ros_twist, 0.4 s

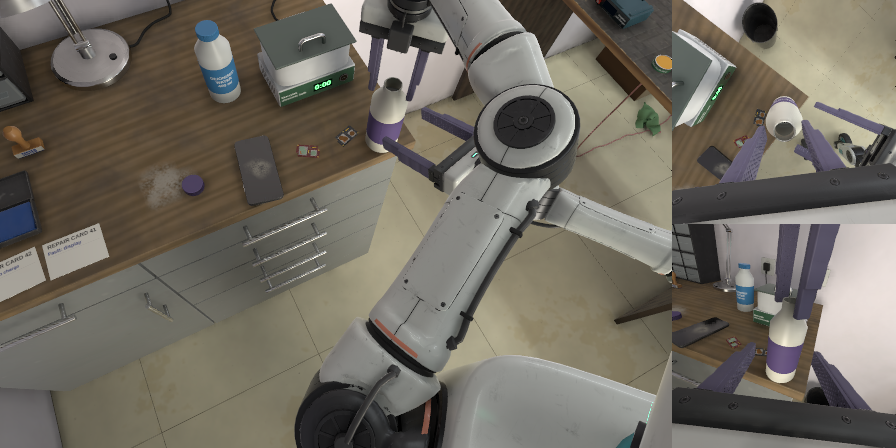R 553 274 99, 46 81 -35, 87 -49 0, 92. L 581 325 165, 0 0 -100, 0 -100 0, 58. Camera 50 269 765, 38 10 -92, 32 -95 3

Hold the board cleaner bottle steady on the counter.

right_twist: {linear: {x: 0.063, y: 0.109, z: -0.025}, angular: {x: 0.00, y: 0.00, z: 0.00}}
right_gripper: {position: 0.092}
left_twist: {linear: {x: -0.046, y: 0.064, z: 0.066}, angular: {x: 0.00, y: 0.00, z: 0.00}}
left_gripper: {position: 0.058}
